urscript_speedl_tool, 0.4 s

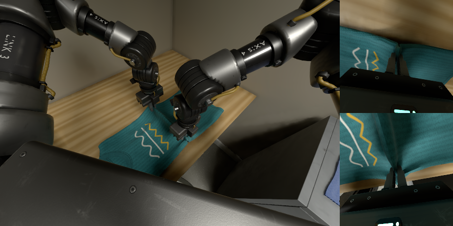R 54 458 210, 0 100 1, 74 0 67, 7. L -85 460 360, 0 100 0, 74 0 68, 7. Base. Head 14 54. Camera 1328, 0 81 58, 100 0 0

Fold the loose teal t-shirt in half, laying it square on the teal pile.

speedl(in_tool([-0.001, 0.000, -0.114, 0.00, 0.00, 0.00]), a=5) # right
rq_move(243) # right
speedl(in_tool([0.002, 0.000, -0.114, 0.00, 0.00, 0.00]), a=5) # left
rq_move(244) # left
set_base([0.000, 0.000, 0.000])
set_head([0.00, 0.00])
